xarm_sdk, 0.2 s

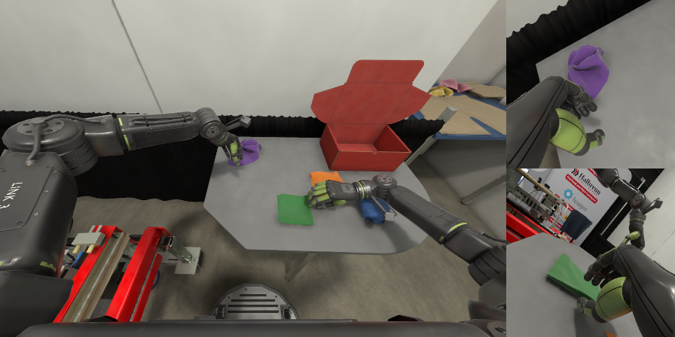R 412 -229 815, -1 62 -79, -1 79 62, 26, tips 15 26 124, 21 67 125, 4 68 125, -13 68 122, -28 70 109. L 567 55 893, -23 -25 -94, -97 6 22, 29, tips 15 -25 124, 21 -69 125, 4 -69 125, -12 -70 122, -28 -71 109. Base. Head 0 48. Camera 102 -2 1360, 67 0 -74, 0 -100 0
right.set_servo_cartesian([411.6, -228.7, 815.1, 142.0, -0.2, -179.4])
right.set_gripper_position(233)
right.move_thumb(15.1, 26.1, 124.4)
right.move_index(20.9, 67.3, 125.1)
right.move_middle(4.0, 67.6, 124.7)
right.move_ring(-12.5, 67.7, 121.5)
right.move_little(-27.7, 69.7, 109.3)
left.set_servo_cartesian([567.2, 54.8, 893.3, 166.8, -15.0, -90.0])
left.set_gripper_position(258)
left.move_thumb(15.3, -24.9, 123.9)
left.move_index(21.2, -68.9, 124.9)
left.move_middle(3.9, -69.1, 125.2)
left.move_ring(-12.4, -69.5, 121.6)
left.move_little(-27.8, -71.3, 109.1)
base.move(0.0, 0.0, 0.0)
head.move(-0.1, 47.9)

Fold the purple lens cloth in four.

right.set_servo_cartesian([411.6, -238.7, 822.1, 146.4, -0.3, -179.9])
right.set_gripper_position(243)
right.move_thumb(15.1, 25.1, 124.4)
right.move_index(20.9, 68.3, 125.1)
right.move_middle(4.0, 68.6, 124.7)
right.move_ring(-12.5, 68.6, 121.5)
right.move_little(-27.7, 69.8, 109.3)
left.set_servo_cartesian([567.1, 55.0, 893.3, 166.8, -15.0, -90.0])
left.set_gripper_position(260)
left.move_thumb(15.5, -24.6, 123.9)
left.move_index(21.1, -69.0, 124.9)
left.move_middle(3.9, -69.3, 125.1)
left.move_ring(-12.4, -69.6, 121.6)
left.move_little(-27.7, -70.6, 109.1)
base.move(0.0, -0.2, 0.0)
